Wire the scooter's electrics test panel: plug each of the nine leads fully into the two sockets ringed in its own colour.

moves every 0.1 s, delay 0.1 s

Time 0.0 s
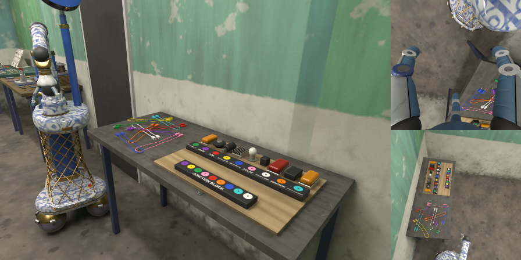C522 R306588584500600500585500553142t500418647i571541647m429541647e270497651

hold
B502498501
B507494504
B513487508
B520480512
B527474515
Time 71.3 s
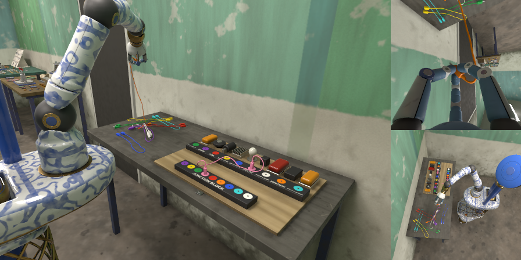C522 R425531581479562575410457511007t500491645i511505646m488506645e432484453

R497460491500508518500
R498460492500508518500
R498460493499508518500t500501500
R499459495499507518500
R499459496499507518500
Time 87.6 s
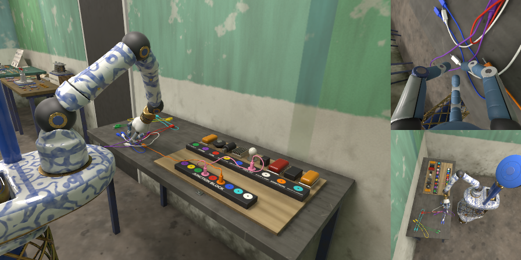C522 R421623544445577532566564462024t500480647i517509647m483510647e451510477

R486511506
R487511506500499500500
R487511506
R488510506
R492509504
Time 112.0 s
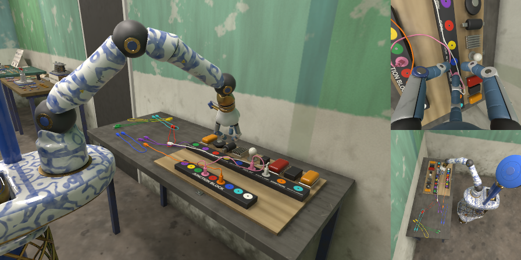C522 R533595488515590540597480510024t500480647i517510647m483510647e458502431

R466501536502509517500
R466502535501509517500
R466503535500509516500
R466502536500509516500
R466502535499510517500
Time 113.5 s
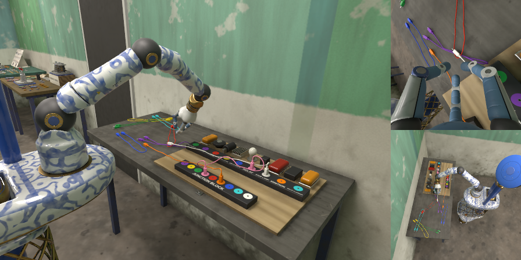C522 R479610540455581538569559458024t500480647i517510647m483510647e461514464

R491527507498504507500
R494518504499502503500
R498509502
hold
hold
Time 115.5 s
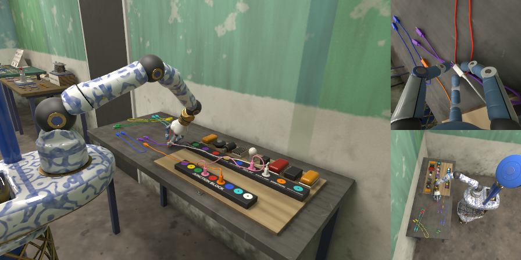C522 R468629549452582532568558455024t500480647i517510647m483510647e462528477

R499502500500501500500t500505500i495497500m505497500
R498505500500502500500t500510500
R498505499500502500500t500505500i495497500m505497500
R499504499t500505500i495497500m505497500
R500502500t500502499i495498498m505498498
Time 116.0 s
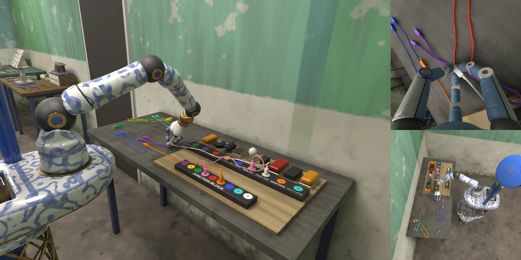C522 R468631549453582533567558453013t500487647i513507647m487507647e462528477

Rt500506497i490495495m510495495
Rt500511495i485492491m515492491
Rt500512494i483492490m517492490
hold
hold
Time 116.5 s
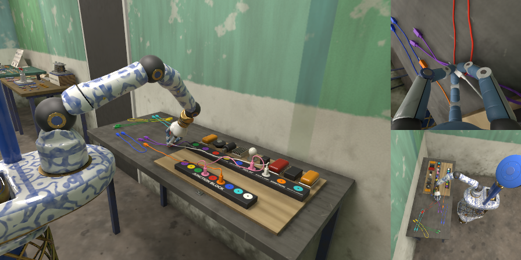C522 R468631549453582533567558453007t500490646i512504646m488504646e462528477

R501490499t500510495
R502479499
R503468498502498497500
R504462496503496493500
R506455493503494489500e486463484
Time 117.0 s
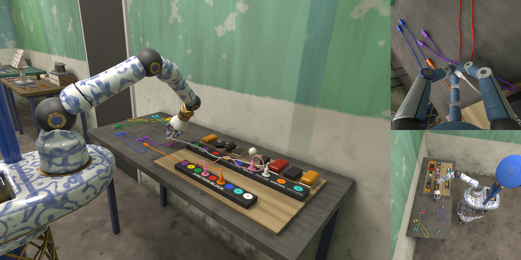C522 R469622549455582534569557455007t500490646i512504646m488505646e461523475

R509450490504493488500e483461481
R515450484504492487500e482462479
R520454477504492486500
R525463470503492486500
R529472464503492487500
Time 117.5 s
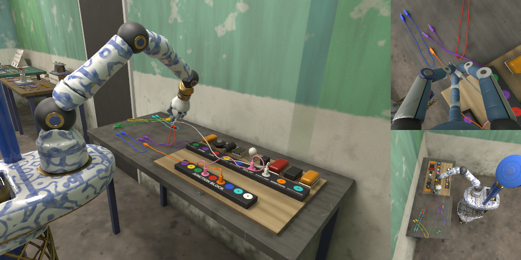C522 R477597540471589536586540469007t500490646i512504646m488505646e452502464

R533482461503491487500
R534490458502491486500
R534496457501492486500
R535498457501492486500
R535500457501491486500
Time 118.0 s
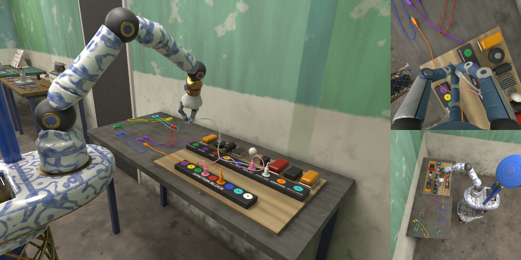C522 R495590519489592537597518485007t500490646i512504646m488505646e448494451

R535500456501491486500
R535500456500492485500
R535500456500492485500e502500475
R534500457499492486500e503502475
R534500456499492486500
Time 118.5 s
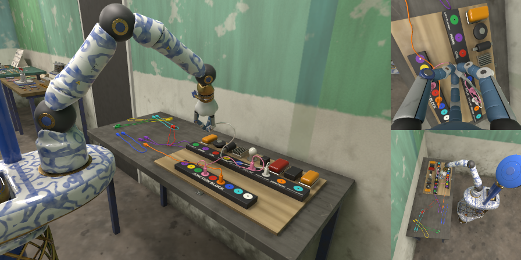C522 R517590493509592538599489503007t500490646i512504646m488505646e449493436

R534500456499492485500
R535500456498492485500
R535501456498492485500
R534501456498492485500
R531501455497492486500
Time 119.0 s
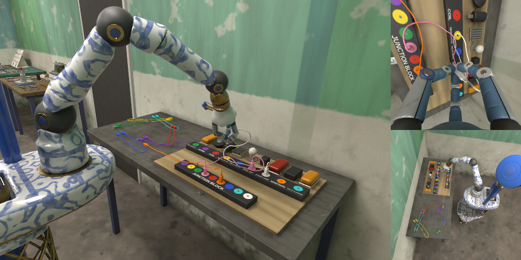C522 R534591473526589539592466517007t500490646i512504646m488505646e451495425

R529502453497493486500
R524504451497493485500
R518506448496493485500
R506511447495493485500
R496518450496493486500
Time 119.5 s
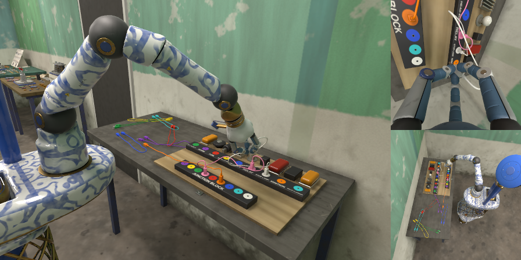C522 R547594444545581538575443533007t500490646i512504646m488505646e450502405

R492527461496493486500
R493536474496494488500
R495538487497497492500
R498534495
R499526499
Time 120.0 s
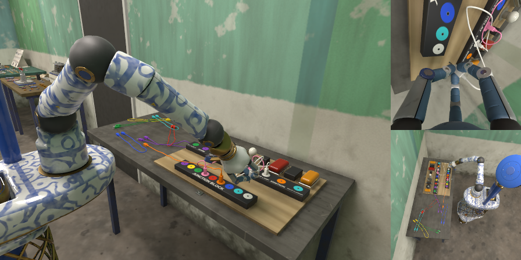C522 R545609432555574538561433542007t500490646i512504646m488505646e448512389

R499519500
R499510500
R500503500
hold
hold
R499503500502500497500
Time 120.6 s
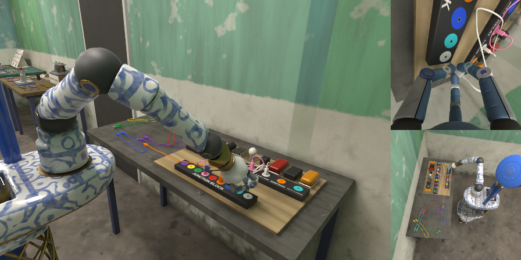C522 R545615431555574538561433542007t500490646i512504646m488505646e451517386

R498507499504500494500
R497508498505500492500
R497507499505500492500
R498507499503500495500
R499507500
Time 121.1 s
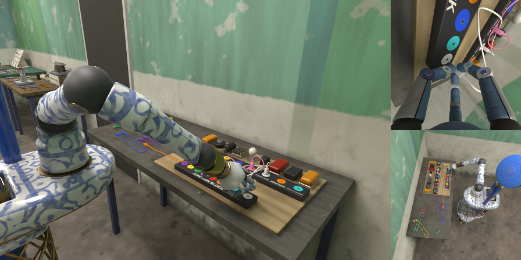C522 R544618431563565543554424537007t500491646i512504646m488505646e447528375

R500506500
R500505500
R500506499
R500507500
R500505500
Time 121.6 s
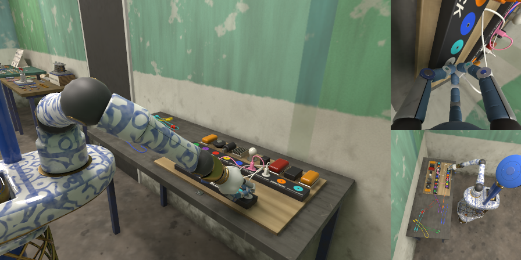C522 R544621431563564543553423537007t500491646i512504646m488505646e447531375

R500503500
hold
hold
R500505500t500512493i480491488m520490488
R500508500i479490487m521489487
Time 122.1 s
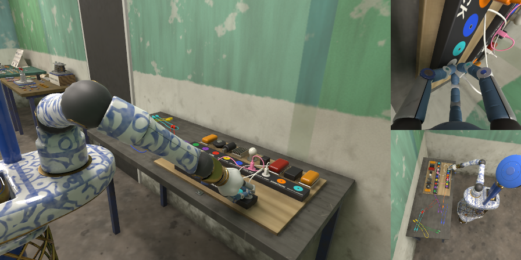C522 R544622431563564543553423537007t500491646i512504646m489505646e447532374

R500509501497500504500m521489486
R501510501494500509500
R503509503493500511500t500508496m521488486
R503508503493500511500i478489486m522487485
R502509502494500510500t500508495m523487485
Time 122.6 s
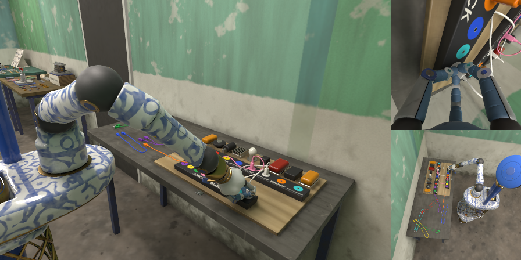C522 R544624431555575537561433543003t500497643i511505646m489506646e454523385

R502508501495500508500i478488486m522487485
R501504500i479489487m521488486
R501500501
R500500501t500506496
Rt500507495m522489486
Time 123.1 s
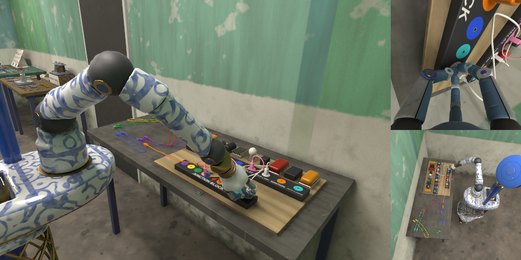C522 R544624431550579534565439545003t500497642i511504646m488505646e456519391

Rt500508495
hold
Rt500507496i483493490m518492490
Rt500502499i494497497m506497497
Rt500499500i501500500m499500500
Rt500499500i501501500m499501500
Rt500498500i501501500m499501500
Rt500497500i501501500m499501500
Rt500491501i504503500m496503500
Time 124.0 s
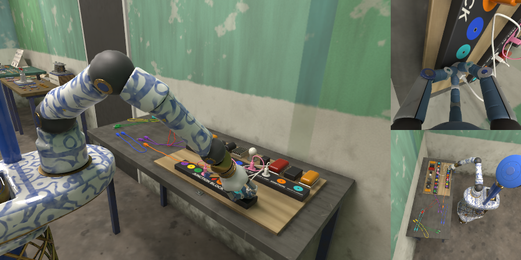C522 R544624431550580534566440545007t500495643i513505646m486506647e456519392

Rt500489502i505504500m495504499
Rt500490503i503504500m496504500
Rt500489504m499502500
Rt500488505
Rt500486505
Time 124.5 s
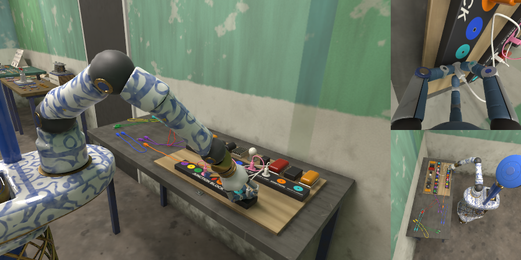C522 R544624431550580534566440545019t500488643i517509646m482510646e456519392

R499501499t500485506
Rt500484506
R499501499t500484506
R499501500t500483506
R499499499t500483506
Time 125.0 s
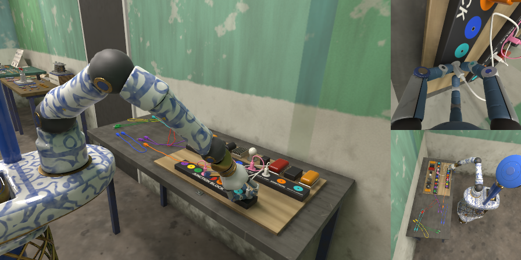C522 R544623431550580534566440545021t500484644i517509646m483510646e456518392

R498494498t500483506
R496487497t500484505
R494479496
R492470496500500501500t500496501
R487462500502502504500t500509497
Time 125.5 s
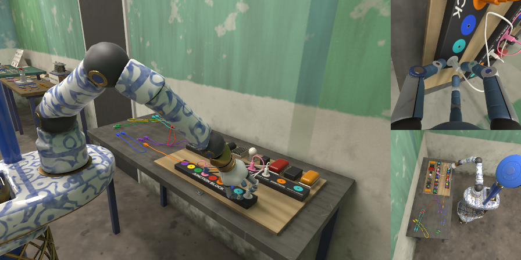C522 R543618430550580534566440545032t500468650i517509646m483510646e453514392

R481458505505505509500t500512496
R474462516506507512500
R469467527507509514500t500505498
R465476537507509515500
R464485542506509516500t500501500
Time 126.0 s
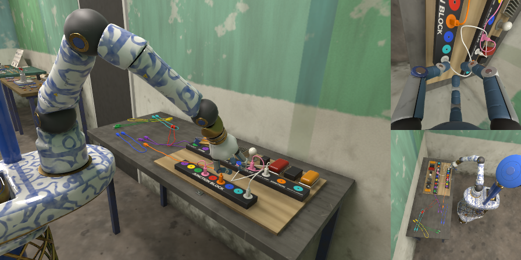C522 R531599435540584535579448534025t500479647i517510646m483510646e442497401

R464492544506509516500
R465497545505510516500
R465500546505510516500
R465501546505509516500
R466501546504509516500
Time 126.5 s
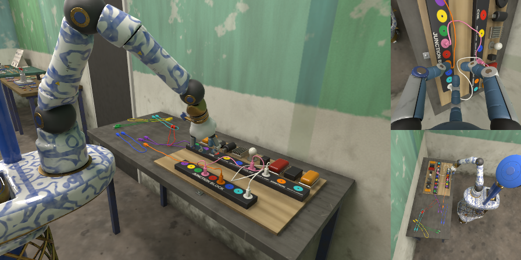C522 R511595458522590538595471514024t500480646i517510646m483510646e437487417

R466502545503510516500
R466502546503510515500e500497519
R466502546503510515500e501499517
R466502545502510516500e503500518
R466502545501510516500
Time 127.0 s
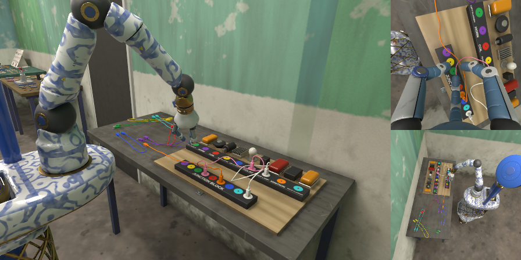C522 R492596482504591541600498494024t500480646i517510646m483510646e436484428

R466502545501509516500
R466502545501510516500
R466502546501510516500
R466503546500510516500
R466505545499509516500
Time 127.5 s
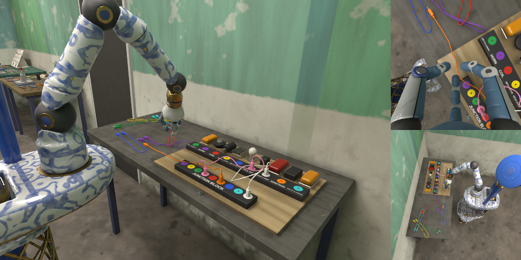C522 R473597506485589542593526476024t500480646i517510646m483510646e438486439

R466508544499509516500
R466512544499510516500
R467517542498509515500
R470524538498509515500
R473530534498509515500
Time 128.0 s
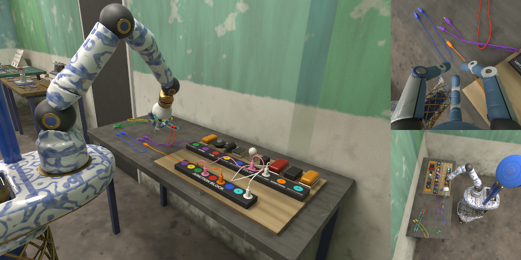C522 R452603531466584543575552458024t500480646i517510646m483510646e447495456

R480535525498508514500e527534520
R487537516498507512500e527535515
R492532509498505508500e521530511
R495525506499503504500e514522508
R497514503500501502500
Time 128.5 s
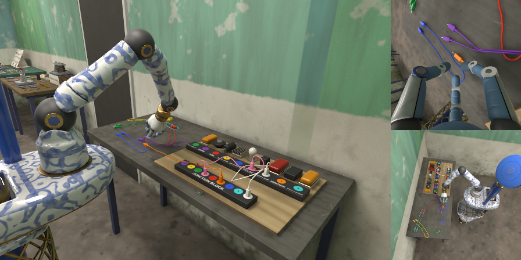C522 R443621542454577544556564447024t500480646i517510646m483510646e459511465

R499505500
hold
hold
R496504504
R492509508500499500500
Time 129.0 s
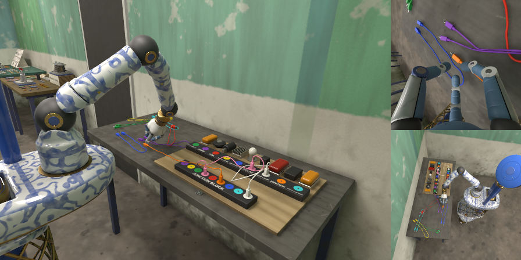C522 R443623542453576544555564447024t500480646i517510646m483510646e459512465

R490511510500498500500
R490511510
R489510510500499499500
R490510509500499499500
R493509506500499500500
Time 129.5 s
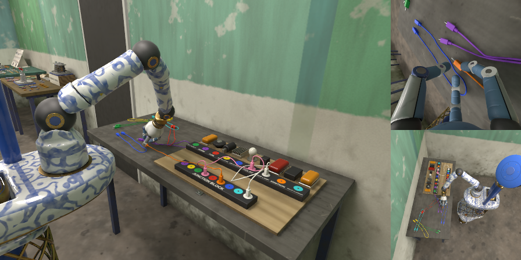C522 R438628547452577543557564448024t500480646i517510646m483510646e460516470

R498507502
R499506501
R499505501
R499503501
hold
